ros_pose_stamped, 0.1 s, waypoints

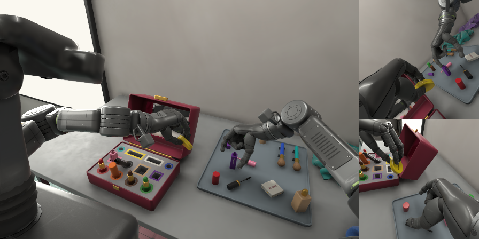R 519 -232 114, -33 32 -89, 69 72 0, 45, tips 15 5 124, 15 88 125, 7 44 74, -10 40 66, -22 39 59. L 497 -83 157, 37 -31 -87, -73 48 -48, 8, tips 15 -34 124, 24 -57 126, 6 -57 126, -10 -42 56, -22 -41 51. Base. Camera -7 -254 559, 80 29 -53, 34 -94 0
right_pose: {position: {x: 0.5194, y: -0.2320, z: 0.1135}, orientation: {x: -0.362, y: -0.902, z: -0.089, w: 0.218}}
right_gripper: {position: 0.0453}
right_thumb: {thumb_x: 0.0153, thumb_y: 0.0054, thumb_z: 0.1243}
right_index: {index_x: 0.0145, index_y: 0.0878, index_z: 0.1254}
right_middle: {middle_x: 0.0067, middle_y: 0.0436, middle_z: 0.0737}
right_ring: {ring_x: -0.0099, ring_y: 0.0401, ring_z: 0.0656}
right_little: {little_x: -0.0217, little_y: 0.0393, little_z: 0.0592}
left_pose: {position: {x: 0.4974, y: -0.0829, z: 0.1569}, orientation: {x: -0.454, y: 0.855, z: -0.233, w: 0.095}}
left_gripper: {position: 0.0085}
left_thumb: {thumb_x: 0.0149, thumb_y: -0.0337, thumb_z: 0.1243}
left_index: {index_x: 0.0239, index_y: -0.0570, index_z: 0.1260}
left_middle: {middle_x: 0.0057, middle_y: -0.0574, middle_z: 0.1255}
left_ring: {ring_x: -0.0100, ring_y: -0.0423, ring_z: 0.0559}
left_little: {little_x: -0.0217, little_y: -0.0412, little_z: 0.0509}
base: {forward: 0.0000, left: 0.0000, turn_left: 0.000}

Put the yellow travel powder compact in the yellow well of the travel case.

right_pose: {position: {x: 0.5107, y: -0.2523, z: 0.0792}, orientation: {x: -0.365, y: -0.920, z: -0.054, w: 0.133}}
right_gripper: {position: 0.0456}
right_thumb: {thumb_x: 0.0144, thumb_y: 0.0042, thumb_z: 0.1242}
right_index: {index_x: 0.0146, index_y: 0.0880, index_z: 0.1253}
right_middle: {middle_x: 0.0067, middle_y: 0.0436, middle_z: 0.0741}
right_ring: {ring_x: -0.0100, ring_y: 0.0401, ring_z: 0.0657}
right_little: {little_x: -0.0214, little_y: 0.0393, little_z: 0.0590}
left_pose: {position: {x: 0.4971, y: -0.0221, z: 0.1435}, orientation: {x: -0.533, y: 0.831, z: -0.148, w: 0.060}}
left_gripper: {position: 0.0000}
left_thumb: {thumb_x: 0.0161, thumb_y: -0.0460, thumb_z: 0.1203}
left_index: {index_x: 0.0224, index_y: -0.0495, index_z: 0.1237}
left_middle: {middle_x: 0.0055, middle_y: -0.0518, middle_z: 0.1232}
left_ring: {ring_x: -0.0106, ring_y: -0.0418, ring_z: 0.0562}
left_little: {little_x: -0.0209, little_y: -0.0403, little_z: 0.0513}
base: {forward: -0.0002, left: -0.0004, turn_left: 0.000}
